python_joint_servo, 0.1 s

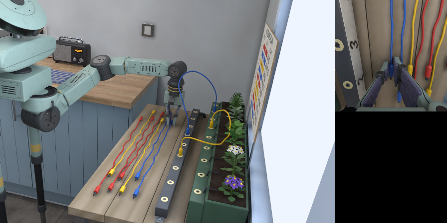R joints -71 112 86 83 69 97 79, 721 249 17, 0 0 -100, -100 5 0, 11. Torso joints 572. Base. Camera 849 -1045 628, -11 91 -40, 98 16 10
arm.servo_j([-1.238, 1.955, 1.495, 1.445, 1.198, 1.689, 1.380])
arm.gripper.move(0.011)
torso.move(0.572)
base.move(0.000, 0.000, 0.000)

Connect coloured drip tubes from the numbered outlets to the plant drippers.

arm.servo_j([-1.242, 1.955, 1.484, 1.437, 1.188, 1.692, 1.382])
arm.gripper.move(0.000)
